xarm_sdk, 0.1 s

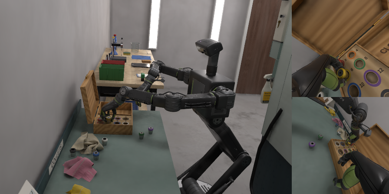R 408 -167 133, 0 0 -100, 87 49 0, 46, tips 15 16 124, 24 77 126, 7 78 126, -10 40 66, -21 39 59. L 659 -55 84, 1 0 -100, -94 34 -1, 22, tips 16 -25 124, 24 -63 125, 6 -60 125, -10 -42 56, -22 -41 51. Base. Camera 914 1401 792, -30 -89 -35, -95 29 7
right.set_servo_cartesian([407.9, -167.1, 132.7, 179.8, 0.2, 119.6])
right.set_gripper_position(411)
right.move_thumb(15.3, 16.2, 124.3)
right.move_index(23.6, 77.5, 125.7)
right.move_middle(6.7, 77.9, 125.6)
right.move_ring(-9.6, 40.0, 66.2)
right.move_little(-21.0, 39.5, 59.2)
left.set_servo_cartesian([658.6, -54.7, 83.5, -179.6, 0.3, -110.2])
left.set_gripper_position(191)
left.move_thumb(15.5, -24.9, 124.2)
left.move_index(24.2, -62.9, 125.1)
left.move_middle(5.9, -59.9, 125.3)
left.move_ring(-10.0, -42.4, 56.2)
left.move_little(-21.8, -41.3, 51.0)
base.move(0.0, 0.0, 0.0)

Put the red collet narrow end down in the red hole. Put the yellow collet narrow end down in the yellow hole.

right.set_servo_cartesian([407.9, -166.9, 132.8, 179.8, 0.3, 119.6])
right.set_gripper_position(415)
right.move_thumb(15.3, 16.3, 124.3)
right.move_index(23.6, 76.8, 125.6)
right.move_middle(6.7, 78.1, 125.5)
right.move_ring(-9.7, 40.0, 66.0)
right.move_little(-20.8, 39.5, 59.2)
left.set_servo_cartesian([658.7, -54.5, 79.3, -179.6, 0.2, -110.2])
left.set_gripper_position(60)
left.move_thumb(17.2, -41.3, 120.3)
left.move_index(22.3, -52.1, 121.5)
left.move_middle(5.8, -55.1, 123.5)
left.move_ring(-10.2, -42.7, 56.1)
left.move_little(-21.2, -40.8, 51.4)
